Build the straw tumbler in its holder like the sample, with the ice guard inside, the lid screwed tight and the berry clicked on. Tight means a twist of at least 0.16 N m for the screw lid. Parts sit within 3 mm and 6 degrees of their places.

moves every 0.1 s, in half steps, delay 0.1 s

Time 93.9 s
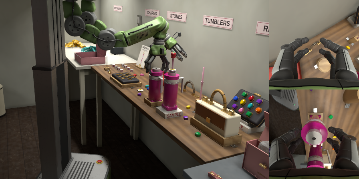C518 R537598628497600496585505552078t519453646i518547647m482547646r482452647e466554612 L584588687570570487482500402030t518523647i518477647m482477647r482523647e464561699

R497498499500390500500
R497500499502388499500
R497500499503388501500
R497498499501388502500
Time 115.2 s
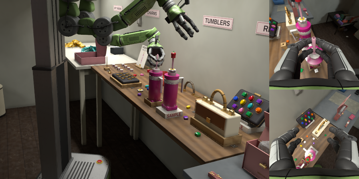C518 R571538576564571470457500410082t519451647i518549647m482549647r482451647e466536599 L538585627507550413400500492000t518506646i518492646m482491647r482511647e458563696

hold
hold
hold
Lt500500499i500502499m500505498r500495498
Lt500506500i500495500m500499499r500501499
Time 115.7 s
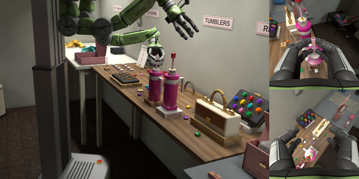C518 R571538576564571470457500410082t519451647i518549647m482549647r482451647e466536599 L538585628507550413400500492000t518506646i518492646m482491647r482511647e458563696

Lt500513500i500489500m500491499r500508499
Lt500514501i500487501m500489500r500509500
Lm500490500r500509500
Lt500504500r500505500
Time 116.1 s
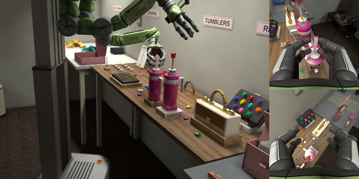C518 R571538576564571470457500410082t519451647i518549647m482549647r482451647e466536599 L538585628507550413400500492020t518519647i518482646m482482647r482518646e458563696

Lm500498500r500502500
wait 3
Lt500503501i500497501m500497501r500502501
Lt500515504i500485504m500485504r500515504
Lt500532505i500466504m500466504r500534504
Lt500541501i500455500m500455500r500545500
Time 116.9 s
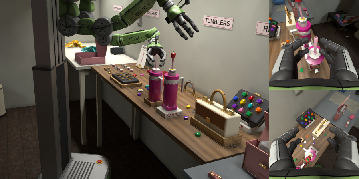C518 R571538576564571470457500410082t519451647i518549647m482549647r482451647e466536599 L538585628507550413400500492043t518530649i518471650m482471650r482529649e458563696

Lt500535497i500461496m500462496r500538496
Lt500523495r500523495
Lt500512496r500510497
hold
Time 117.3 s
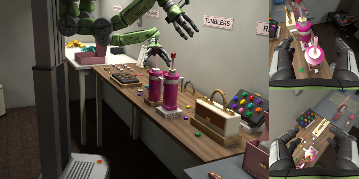C518 R571538576564571470457500410082t519451647i518549647m482549647r482451647e466536599 L538585628507550413400500492125t518570648i518429648m482430648r482570648e458563696

hold
Lt500499500
R503492493 L496494512t500488501i500505500m500505500r500494500
R513478480 L496484531t500486501i500511500m500510500r500489500
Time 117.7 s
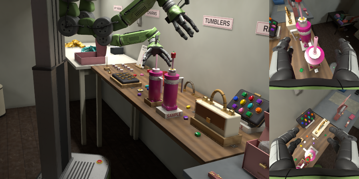C518 R571538576564571470457500410082t519451647i518549647m482549647r482451647e466536599 L538585628507550413400500492126t518575646i518426647m482427647r482574647e458563696

R529464463 L494484546500496500500t500489500i500511500m500511500r500488500
R541452449 L492494552503490501500t500493499i500510499m500510499r500489499
R543448447 L491512543504484502500t500495499i500510499m500510499r500489499
R533456458 L494524520506478501500t500496500i500510500m500510500r500488500
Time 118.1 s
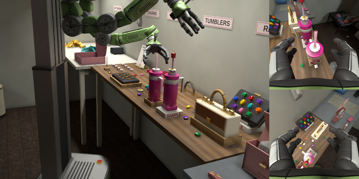C518 R576531568563571470457500410082t519451647i518549647m482549647r482451647e473530596 L537583636510550414401500489105t518560647i518439647m482439647r482560647e455563698

R518472472 L496524505504480500500t500495500i500511500m500512500r500487500
R507486489 Lt500493500i500512498m500512498r500487495
Lt500492500i500511495m500511494r500488491
Lt500492500i500512489m500512488r500487485
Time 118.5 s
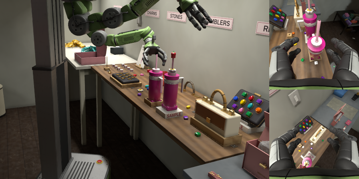C518 R582525562563571470457500410082t519451647i518549647m482549647r482451647e479524592 L537587639520553417403500477081t518552646i518454646m482455646r482542644e448565699

R497498502 Lt500492498i500512486m500511486r500495493
Lt500491494i500505493m500504493r500496493
Lt500491491i500504494m500503495
Lt500491489r500498497
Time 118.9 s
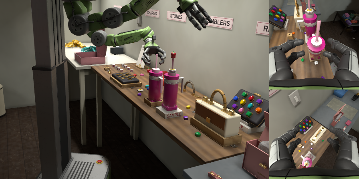C518 R582525562564571470457500410082t519451647i518549647m482549647r482451647e479524592 L537587639520553417403500477058t518540643i518467633m482467633r482533632e448565699

Lt500496494
Lt500498495i500500499 B498502500
Lt500498496 B492509500
Lt500497499i500502499m500503499r500497499 B482519500
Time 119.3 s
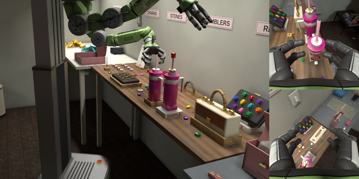C518 R582526562564571470457500410082t519451647i518549647m482549647r482451647e478524594 L537587639520553417403500477049t518534633i518469631m482468631r482532631e447565700

L493496507t500495501i500508497m500509497r500492497 B472529499
Lt500499499i500499500m500499500r500501500 B465537499
Lm500497501r500503501 B460543499
Li500496502 B457545499
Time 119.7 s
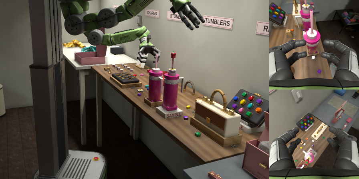C518 R573526573563571470457500410082t519451647i518549647m482549647r482451647e469524604 L528588650520553418403500477041t518530633i518473629m482473629r482527629e438565711

B458545499
B461542499
B467535498
B474527499
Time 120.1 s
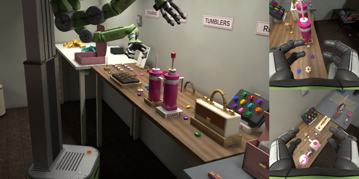C518 R554525597564571469457500410082t519451647i518549647m482549647r482451647e450524628 L509587674519552417403500477047t518531631i518469631m482469631r482531630e420565735

B484517500
B493508500
hold
hold
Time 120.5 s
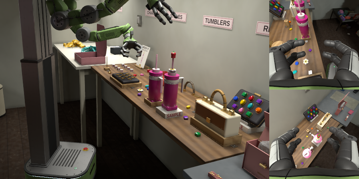C518 R548524604564571469457500410082t519451647i518549647m482549647r482451647e446524633 L504587681519552417403500477047t518531631i518469631m482469631r482531630e416565740

hold
hold
hold
hold
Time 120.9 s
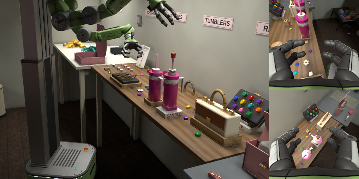C518 R550526601563571470457500410082t519451647i518549647m482549647r482451647e446524633 L505588679519553417403500477047t518531631i518469631m482469631r482531630e416565740

hold
L500500500
hold
hold
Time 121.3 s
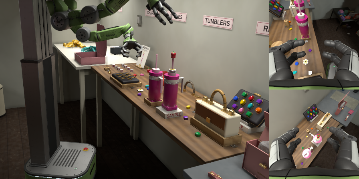C518 R548525603564571469457500410082t519451647i518549647m482549647r482451647e446524633 L504587680519553417403500477047t518531631i518469631m482469631r482531630e416565740

L504520502500494500500
L508540505503486501500
L510558505507468503500
L515568505509450504500
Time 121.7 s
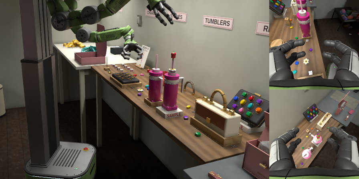C518 R549525602563571470457500410082t519451647i518549647m482549647r482451647e446524633 L507593680525554420404500470047t518531631i518469631m482469631r482531630e413566740

L517572504510440505500
L517570504511438507500
L517568504511436507500
L517570504510436508500
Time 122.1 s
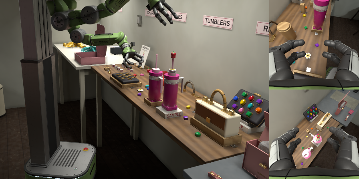C518 R549525602563571469457500410082t519451647i518549647m482549647r482451647e446524633 L511609681551562441425499434047t518531631i518469631m482468631r482531630e404568741

L518568503507436507500
L520568502505438508500
L523570502504446507500
L524574504504456507500
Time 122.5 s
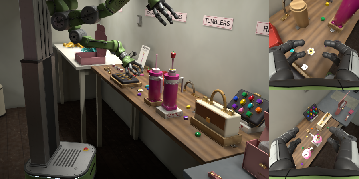C518 R549525602563571469457500410082t519451647i518549647m482549647r482451647e446524633 L516624682567568471460499408047t518532631i518469631m482468631r482532630e409569738

L519566504502474503500
L515550505
L505526504
L499506503
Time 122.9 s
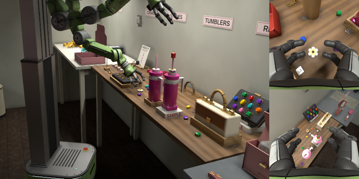C518 R549526602563571470457500410082t519451647i518549647m482549647r482451647e446524633 L520637684569570482475500403047t518532631i518469631m482468631r482532630e414570734

hold
hold
L507514500
L514530500499498503500
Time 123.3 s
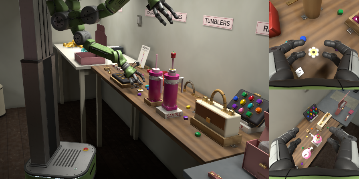C518 R549525602563571470457500410082t519451647i518549647m482549647r482451647e446524633 L520637684569570482475500403047t518532631i518469631m482468631r482532630e414570734

L512536500
L504530500
L498520501
hold
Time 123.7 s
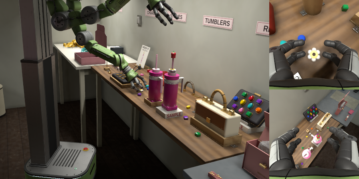C518 R549526602563571470457500410082t519451647i518549647m482549647r482451647e446524633 L523644683568571483476499403047t518532631i518469631m482468630r482532630e419571732

L495502503
hold
Lt500498500i500503500m500502501r500497501
Lt500493500i500509500m500508501r500492501
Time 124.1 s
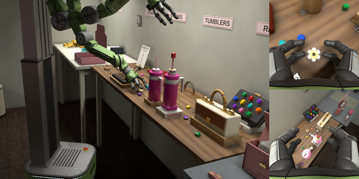C518 R549525602563571470457500410082t519451647i518549647m482549647r482451647e446524633 L523644683569571483476500403047t518531631i518469631m482469630r482531630e419571732

Lt500490500i500511500m500512500r500488500
Lt500495500i500505500m500510500r500495500
Lt500498500i500505500m500505500r500495500
Lt500499500m500499500r500499500
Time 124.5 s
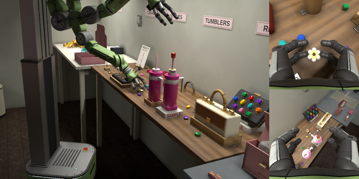C518 R549525602563571470457500410082t519451647i518549647m482549647r482451647e446524633 L523644683568571483476500403029t518523631i518478631m482477631r482524631e419571732

Lm500499500r500499500
Lt500497500
Lt500499499i500504498m500505499r500495498
Lt500494496i500513494m500514494r500486494
Lt500489493i500520488m500523488r500477488
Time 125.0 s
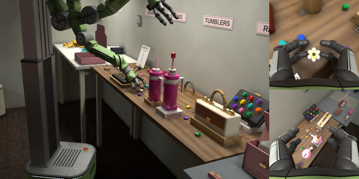C518 R549525602563571470457500410082t519451647i518549647m482549647r482451647e446524633 L523644683568571483476499403024t518521631i518481631m482476630r482524631e419571732

Lt500488493i500520488m500526486r500475486
Lt500494497i500509495m500524488r500477488
Lt500508506i500483509m500505500r500496500
Lr500495500
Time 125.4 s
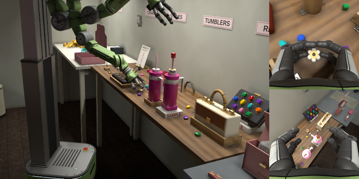C518 R549525602563571470457500410082t519451647i518549647m482549647r482451647e446524633 L523645683568571483476499403000t518511625i518498621m482476630r482523630e419571732

Lm500506500r500494500
Li500493503m500507500
R497498499 L498500501r500493499
R497498488 L498482501m500508498r500492498
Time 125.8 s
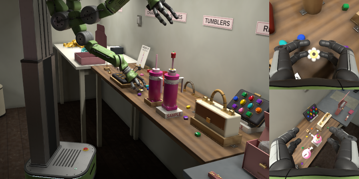C518 R549525602563571470457500410082t519451647i518549647m482549647r482451647e446524633 L522644683568571483476499403022t518520631i518481630m482477632r482523632e419571732

R497500473 L500458500m500508498
R493498459 L505430485500502500500m500509497r500491497
R492498453 L510414470502504499500r500491496
R491498456 L515406455502510499500m500510496r500490496
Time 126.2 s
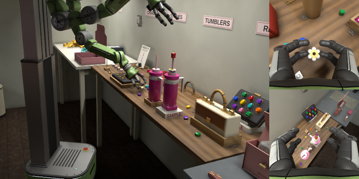C518 R548525596563571469457500410082t519451647i518549647m482549647r482451647e446524629 L523634681568571482475500403023t518520631i518481631m482477633r482523633e418569732

R494500468 L518406449500516500500r500489495
R497498483 L522402444498522501500m500511495r500489494
L523404446500526500500r500488494
L523404446500528500500m500512494
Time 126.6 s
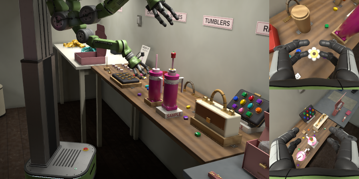C518 R547525590563571470457500410082t519451647i518549647m482549647r482451647e446523627 L527617671566571476465500406023t518520631i518481631m482477633r482523633e421565730

L521404447498530501500m500513493r500487493
L520404445498530501500r500486493
L520404445500528500500m500514493r500486492
L522402444500528500500m500514493r500485492
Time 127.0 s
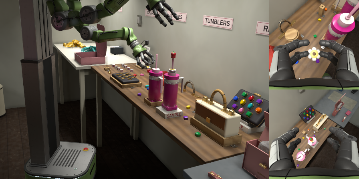C518 R548525590563571470457500410082t519451647i518549647m482549647r482451647e446523627 L531597659559571462446500416023t518520631i518481631m482477632r482523632e429559725

L523404446500530500500m500515492r500484491
L521406447498528501500
L522406444498528501500m500516491r500483491
L524416433500528500500r500483490
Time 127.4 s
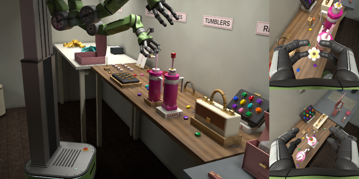C518 R548525590563571470457500410082t519451647i518549647m482549647r482451647e446523627 L536574645549571450428500430023t518520631i518481631m482477632r482523632e443546716

L530434423500524500500r500482490
L531468414498516501500m500517490
L531498414497510499500m500518490r500482490
L521514435499506498500m500519489r500481489
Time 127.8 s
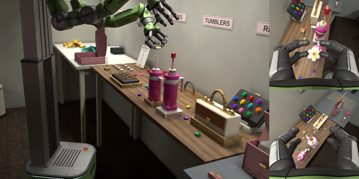C518 R548525590563571469457500410082t519451647i518549647m482549647r482451647e446523627 L542564630541571443419500441023t518520631i518481631m482477632r482523632e453536708

L512516462
L504512483m500520489r500480488
L500508493
L499504498m500521488r500479488
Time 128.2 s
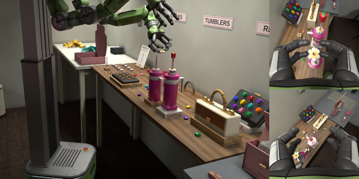C518 R548525589563571470457500410082t519451647i518549647m482549647r482451647e446523627 L545567619540571442417500444023t518520631i518481631m482477631r482523632e458530701

L499502498r500479487
Lm500522488r500478487
Lm500522487r500478486
Lm500523487r500477486
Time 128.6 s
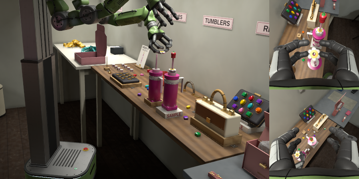C518 R548525590563571470457500410082t519451647i518549647m482549647r482451647e446523627 L546567618540571442417500444023t518520631i518481631m482477632r482523632e458530701

Lm500524486
Lr500476485
hold
R496498505 L497496507m500525485
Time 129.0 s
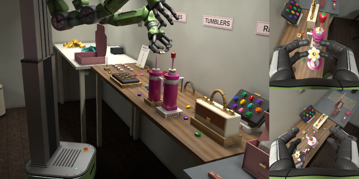C518 R548525590563571470457500410082t519451647i518549647m482549647r482451647e446523627 L546567618540571442418500443023t518520631i518481631m482477631r482523632e458530701

Lr500475484
R498498504 Lm500526484
Lr500474483
Lm500527483
Lr500473483
L490498511m500528483r500473482
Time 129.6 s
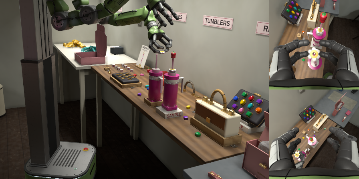C518 R548525590563571470457500410082t519451647i518549647m482549647r482451647e446524628 L546567618540571442418500443023t518520631i518481631m482477631r482523632e458530701

L478500521m500528482
L472504527m500529482r500472481
R496496505 L473506524m500529481e483530515
L480506517m500530481r500471481
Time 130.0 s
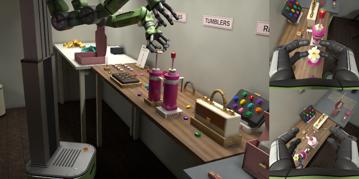C518 R548525590563571470457500410082t519451647i518549647m482549647r482451647e446524628 L542568622540571442418500443023t518520631i518481631m482477631r482523631e455534704

L487504510r500471480
L493502507m500530480
Lr500470480
hold
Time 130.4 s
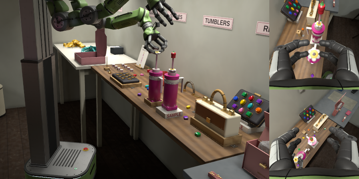C518 R548525590563571470457500410082t519451647i518549647m482549647r482451647e446524627 L540569624540571442418500443023t518520631i518481631m482477631r482523631e453538705

hold
hold
L498502504
L498506504
L497510502
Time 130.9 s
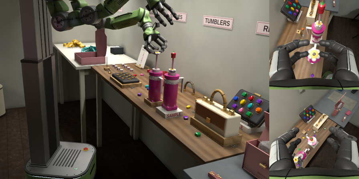C518 R547525590563571470457500410082t519451647i518549647m482549647r482451647e446524627 L540570624540571442418500443023t518520631i518481631m482477631r482523632e452538706

L497508502
L497504502
hold
hold
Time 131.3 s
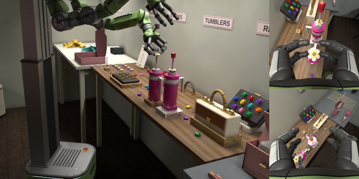C518 R548525590563571470457500410082t519451647i518549647m482549647r482451647e446524627 L540572624540571442418500443023t518520631i518481631m482477631r482523632e452539706

L498514504
L498532504
L497550502
L497558502
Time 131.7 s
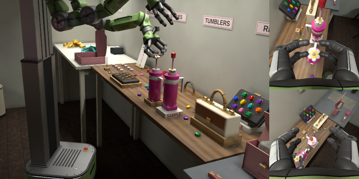C518 R547525590563571470457500410082t519451647i518549647m482549647r482451647e446524627 L540576624540571442418500443023t518520631i518481631m482477631r482523632e452540706

L498558504
L498550504
L498536504
L497522502
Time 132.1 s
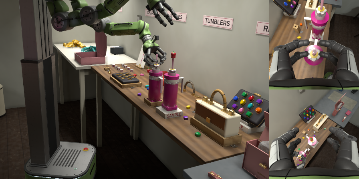C518 R548525590563571470457500410082t519451647i518549647m482549647r482451647e446524627 L540588624540571442418500443023t518520631i518481631m482477631r482523632e452543706

hold
hold
hold
hold
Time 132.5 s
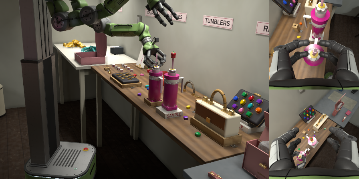C518 R547525590563571470457500410082t519451647i518549647m482549647r482451647e446524627 L540590624540571442418500443023t518520631i518481631m482477631r482523631e451544706

hold
hold
Lt500507500i500493500m500524483r500476483
Lt500513502i500487500m500518485r500482485
Lt500514504i500486504m500516491r500484491
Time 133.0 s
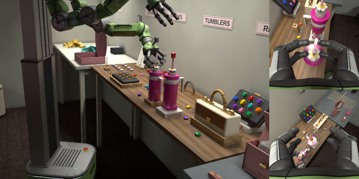C518 R547525590563571470457500410082t519451647i518549647m482549647r482451647e446524627 L540590624540571442418500443026t518521631i518479631m482477631r482523631e452544706

Lm500514493r500486493
Lm500513496r500488496
L498498504m500511498r500490497
Li500499500m500509499r500492498
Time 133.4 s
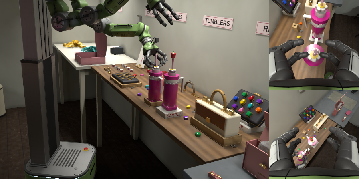C518 R548525590563571470457500410082t519451647i518549647m482549647r482451647e446524627 L540590624540571442418500443053t518535635i518466635m482476630r482524630e451544706

Lm500506499r500494499
Lm500504500r500496500
L498500501m500501501r500498501
Lm500499501r500500501
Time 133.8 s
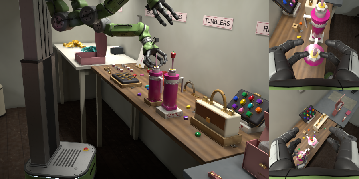C518 R547525590563571470457500410082t519451647i518549647m482549647r482451647e446524627 L540590624540571442418500443054t518535635i518465635m482477631r482524631e452544706

Lm500497502r500502502
Lm500495502r500504502
Lm500493502r500506502
Lm500492501r500508502
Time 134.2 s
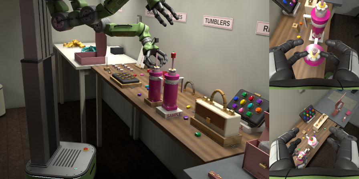C518 R548525590563571470457500410082t519451647i518549647m482549647r482451647e446524627 L540590624540571442418500443054t518535635i518465635m482473634r482526633e452544706

Lm500493501r500507501
Lm500495500r500505500
Lr500503500
hold
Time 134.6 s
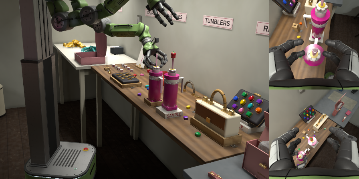C518 R547525590563571470457500410082t519451647i518549647m482549647r482451647e446524627 L540590624540571442418500443054t518535635i518465635m482466635r482534634e452544706

hold
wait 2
L498498501
hold
hold
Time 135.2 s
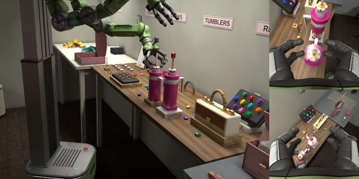C518 R548525590563571470457500410082t519451647i518549647m482549647r482451647e446524627 L540590624540571442418500443054t518535635i518465635m482465634r482535635e452544706

hold
Lt500502502i500498502m500498502r500502502
Lt500510508i500490508m500490508r500511508
Lt500523511i500476512m500476512r500525512
Lt500533510i500467510m500467510r500533510
Lt500526504i500472504m500472504r500527504
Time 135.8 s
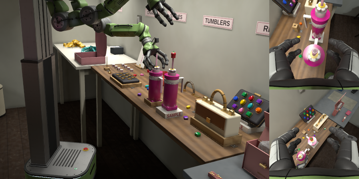C518 R548525590563571470457500410082t519451647i518549647m482549647r482451647e446524627 L540590624540571442418500443088t518552645i518448645m482448645r482553645e452544706

Lt500516500r500515500
hold
hold
hold
